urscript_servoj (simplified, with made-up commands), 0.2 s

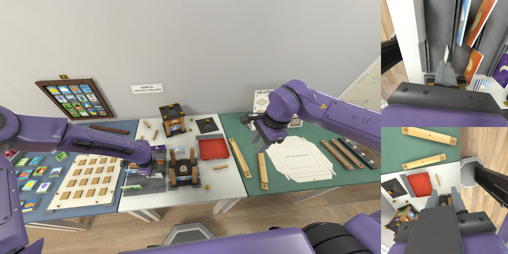R joints 154 76 44 130 72 116 -80, 370 -290 302, 0 0 -100, -100 -1 0, 34. L joints 125 23 29 118 -62 -44 -18, 410 156 69, 0 0 -100, 99 -14 0, 2. Torso joints 786. Base. Camera 129 -9 701, 67 -8 -74, -11 -99 0
right: servoj([2.6798, 1.3215, 0.7703, 2.2643, 1.2533, 2.0249, -1.4036])
right: rq_move(163)
left: servoj([2.1778, 0.3994, 0.5058, 2.0634, -1.0780, -0.7705, -0.3070])
left: rq_move(251)
set_torso([0.786])
set_base([0.000, 0.000, 0.0000])

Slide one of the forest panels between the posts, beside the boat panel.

right: servoj([2.6811, 1.3243, 0.7695, 2.2662, 1.2513, 2.0264, -1.4041])
left: servoj([2.2463, 0.4359, 0.5435, 2.0949, -0.9989, -0.8508, -0.3470])
left: rq_move(255)
